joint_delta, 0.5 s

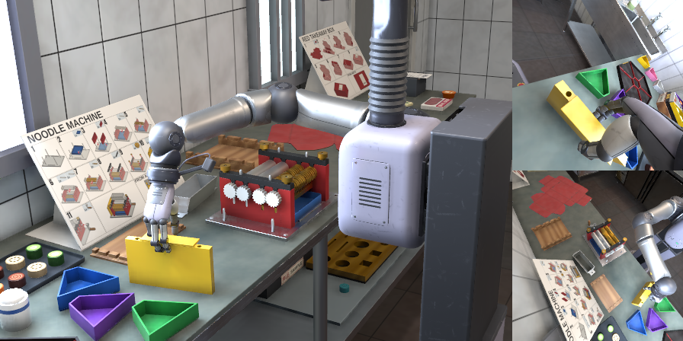R joints 98 6 83 80 -70 -67 -33, 442 152 105, 6 -25 -97, -21 94 -26, 40, tips 12 13 104, 20 65 105, 6 66 105, -9 34 55. Torso joints 771. Base. Camera -366 1136 714, 49 -80 -35, -86 -51 -3

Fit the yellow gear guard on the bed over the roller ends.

R498499498498499502499490t500505500i500495500m500495500r500500500 B500500500
